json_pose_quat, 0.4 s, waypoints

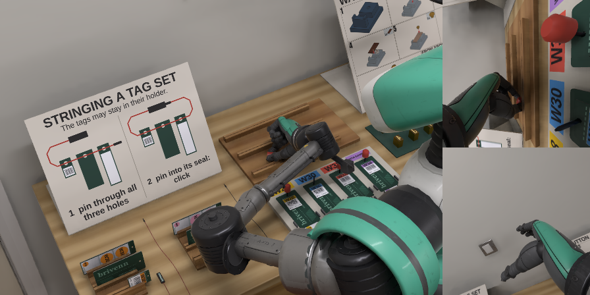R 457 -237 1324, 80 49 -34, 59 -75 31, 96, tips 15 -12 123, 21 106 124, 4 106 125, -13 107 122, -28 104 102. L 508 -90 876, 58 37 -73, -54 84 -1, 2, tips 15 -34 124, 16 -59 126, 6 -44 70, -10 -40 62, -21 -39 56. Camera -266 766 1995, 54 -49 -69, -71 -70 -7
{"right": {"position": [0.457, -0.237, 1.324], "rotation": [0.060, -0.740, -0.351, -0.571], "gripper": 0.096, "thumb": [0.015, -0.012, 0.123], "index": [0.021, 0.106, 0.124], "middle": [0.004, 0.106, 0.125], "ring": [-0.013, 0.107, 0.122], "little": [-0.028, 0.104, 0.102]}, "left": {"position": [0.508, -0.090, 0.876], "rotation": [0.354, -0.266, 0.891, 0.100], "gripper": 0.002, "thumb": [0.015, -0.034, 0.124], "index": [0.016, -0.059, 0.126], "middle": [0.006, -0.044, 0.070], "ring": [-0.010, -0.040, 0.062], "little": [-0.021, -0.039, 0.056]}}

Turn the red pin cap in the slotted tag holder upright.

{"left": {"position": [0.508, -0.090, 0.879], "rotation": [0.346, -0.264, 0.895, 0.100], "gripper": 0.000, "thumb": [0.016, -0.042, 0.123], "index": [0.017, -0.051, 0.124], "middle": [0.006, -0.044, 0.066], "ring": [-0.010, -0.041, 0.058], "little": [-0.021, -0.040, 0.054]}}
